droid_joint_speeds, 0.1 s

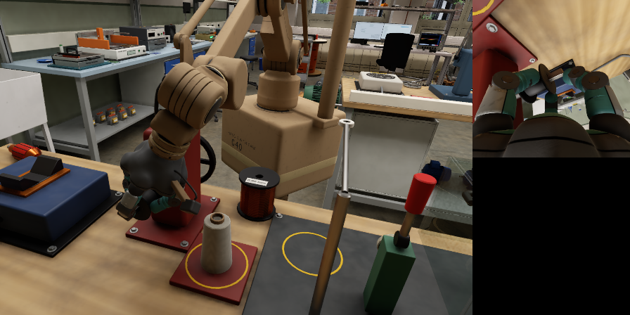R joints -37 60 117 -27 87 59, 669 363 152, 32 -32 -89, 86 -29 41, 39, tips 0 -30 120, 26 15 119, -26 15 120. Torso joints 170. Camera 784 804 459, -52 -73 -45, -82 56 5

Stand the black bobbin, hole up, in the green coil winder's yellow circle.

[0.01, 0.14, -0.04, -0.02, -0.06, 0.03, 0.70, 0.000, 0.000, 0.000, 0.000, 0.000, 0.000, 0.000, 0.000, 0.000, 0.000]
